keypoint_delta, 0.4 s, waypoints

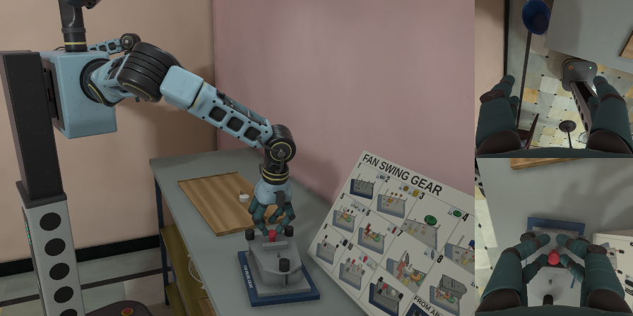R 72 447 840, -6 98 20, 96 0 27, 7, tips 19 -13 130, 19 11 129, -19 16 131, -19 -17 131. L -429 257 1627, 0 100 0, 57 0 -82, 112, tips 19 66 131, 19 -66 131, -19 -66 131, -19 66 131. Base. Camera 555, 0 31 95, 100 1 0

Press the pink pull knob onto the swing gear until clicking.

R500499500475499493524500507t500489501i500513502m500509500r500491500 L499500500501500501501501501 B500500500
